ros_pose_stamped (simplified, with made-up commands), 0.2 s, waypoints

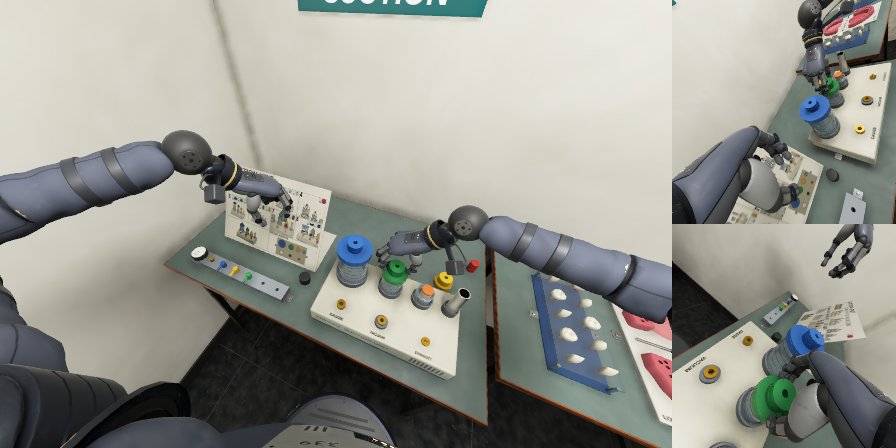R 485 -86 945, 0 -1 -100, 13 99 -1, 51, tips 15 14 124, 24 80 125, 6 80 125, -10 40 66, -22 39 59. L 480 239 1081, 0 0 -100, -64 77 0, 34, tips 15 -22 125, 24 -71 125, 7 -71 126, -10 -41 65, -21 -39 60. Base. Camera 128 15 1472, 67 13 -73, 19 -98 0
right_pose: {position: {x: 0.4853, y: -0.0860, z: 0.9448}, orientation: {x: -0.064, y: -0.998, z: 0.003, w: 0.001}}
right_gripper: {position: 0.0515}
right_thumb: {thumb_x: 0.0151, thumb_y: 0.0136, thumb_z: 0.1243}
right_index: {index_x: 0.0236, index_y: 0.0797, index_z: 0.1252}
right_middle: {middle_x: 0.0059, middle_y: 0.0804, middle_z: 0.1251}
right_ring: {ring_x: -0.0101, ring_y: 0.0402, ring_z: 0.0657}
right_little: {little_x: -0.0218, little_y: 0.0395, little_z: 0.0586}
left_pose: {position: {x: 0.4797, y: 0.2394, z: 1.0806}, orientation: {x: 0.339, y: -0.941, z: -0.001, w: 0.001}}
left_gripper: {position: 0.0336}
left_thumb: {thumb_x: 0.0153, thumb_y: -0.0224, thumb_z: 0.1247}
left_index: {index_x: 0.0242, index_y: -0.0709, index_z: 0.1253}
left_middle: {middle_x: 0.0065, middle_y: -0.0712, middle_z: 0.1256}
left_ring: {ring_x: -0.0099, ring_y: -0.0408, ring_z: 0.0655}
left_little: {little_x: -0.0211, little_y: -0.0385, little_z: 0.0597}
base: {forward: 0.0000, left: 0.0000, turn_left: 0.000}

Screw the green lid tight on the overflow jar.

right_pose: {position: {x: 0.4843, y: -0.0850, z: 0.9445}, orientation: {x: 0.139, y: -0.990, z: 0.000, w: -0.001}}
right_gripper: {position: 0.0518}
right_thumb: {thumb_x: 0.0152, thumb_y: 0.0137, thumb_z: 0.1243}
right_index: {index_x: 0.0236, index_y: 0.0802, index_z: 0.1252}
right_middle: {middle_x: 0.0059, middle_y: 0.0809, middle_z: 0.1250}
right_ring: {ring_x: -0.0102, ring_y: 0.0402, ring_z: 0.0659}
right_little: {little_x: -0.0217, little_y: 0.0395, little_z: 0.0593}
left_pose: {position: {x: 0.4799, y: 0.2398, z: 1.0803}, orientation: {x: 0.339, y: -0.941, z: -0.001, w: 0.001}}
left_gripper: {position: 0.0335}
left_thumb: {thumb_x: 0.0154, thumb_y: -0.0224, thumb_z: 0.1247}
left_index: {index_x: 0.0242, index_y: -0.0710, index_z: 0.1253}
left_middle: {middle_x: 0.0065, middle_y: -0.0712, middle_z: 0.1255}
left_ring: {ring_x: -0.0099, ring_y: -0.0404, ring_z: 0.0648}
left_little: {little_x: -0.0208, little_y: -0.0386, little_z: 0.0597}
base: {forward: 0.0001, left: 0.0000, turn_left: 0.000}
